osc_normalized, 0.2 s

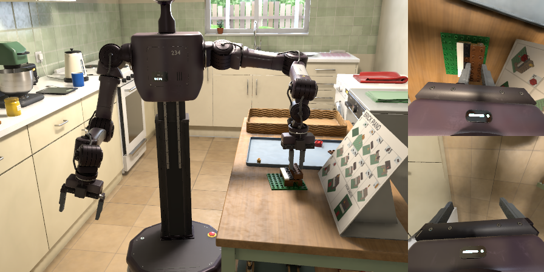R 527 -302 -16, -1 -27 -96, 8 96 -27, 110. L 416 460 68, 0 1 -100, 7 100 1, 24. Base. Camera 1653 50 623, -94 6 -33, 7 100 -2

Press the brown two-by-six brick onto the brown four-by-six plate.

[-0.001, -0.002, 0.000, 0.000, 0.000, 0.000, -1.00, 0.000, -0.002, -0.031, 0.000, 0.000, 0.000, 0.99, 0.000, 0.000, 0.000]
